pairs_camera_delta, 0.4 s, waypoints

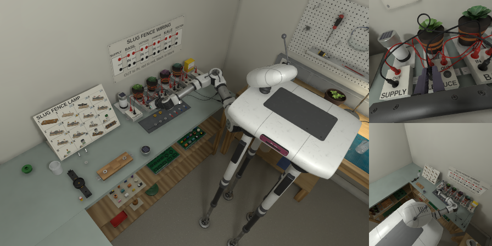R -251 -149 1731, -65 -12 75, 69 -50 52, 10. Base. Camera 2166, 9 -65 -76

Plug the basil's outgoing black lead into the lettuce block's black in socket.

position x=-5 y=+3 z=+5 rotation rx=-1.2 ry=+1.0 rz=-1.0 grip=-10 | base forward=+0 left=+0 turn_left=+0.0
